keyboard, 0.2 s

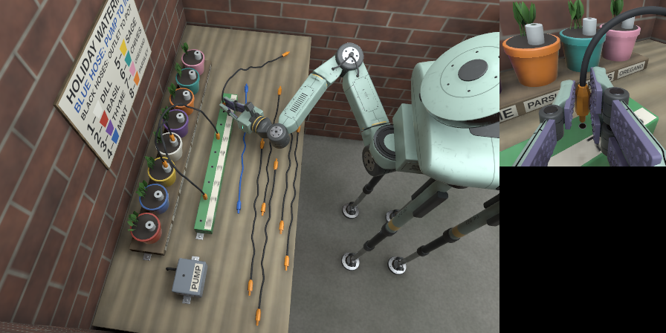R -89 1035 782, -75 16 65, 65 -1 76, 14. Base. Camera 1131, 0 89 45, 100 0 0

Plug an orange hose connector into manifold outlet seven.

> a2 f1 w2 q1 j1 x14
